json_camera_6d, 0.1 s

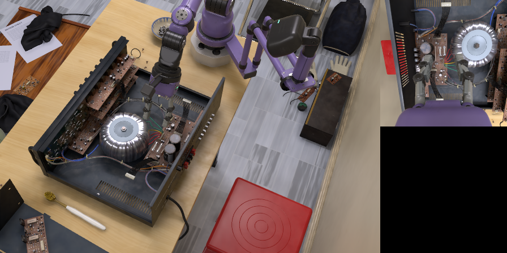R -83 -23 1129, -23 82 53, -91 -37 18, 40. Camera 1105, 5 -54 -84
{"arm": {"position": [-0.083, -0.023, 1.129], "rotation": [-0.339, 0.441, -0.831, -0.913, -0.367, 0.178], "gripper": 0.040}}

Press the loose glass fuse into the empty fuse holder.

{"done": true}
